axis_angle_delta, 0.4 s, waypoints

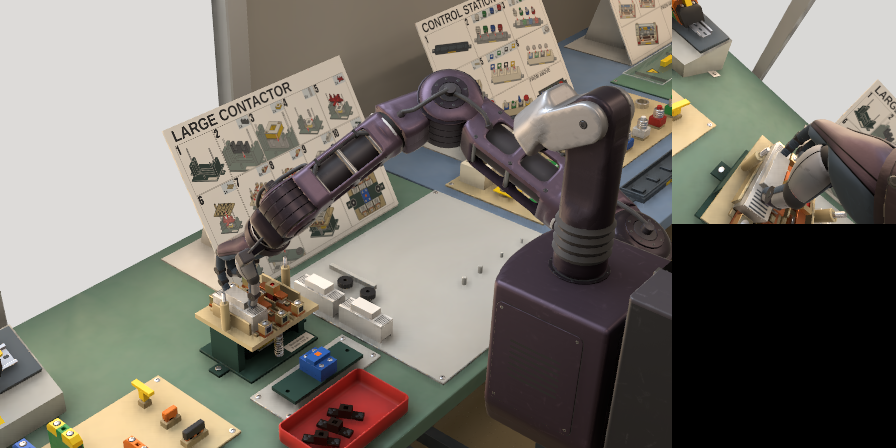R 541 85 112, 0 2 -100, 100 -1 0, 29, tips 13 10 105, 13 64 106, 6 38 52, -9 36 47, -18 35 42. Base. Camera -394 896 979, 58 -63 -52, -74 -67 -1

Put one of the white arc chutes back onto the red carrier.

position: 0.0 0.0 0.0; rotation: -0.54 0.45 0.72 0.7; gripper: 4.0; thumb: 0.0 -0.6 0.0; index: 0.0 1.1 0.0; middle: 0.0 -0.2 0.7; ring: 0.0 -0.2 0.5; little: 0.0 -0.2 0.4
base: 0.0 0.0 0.0
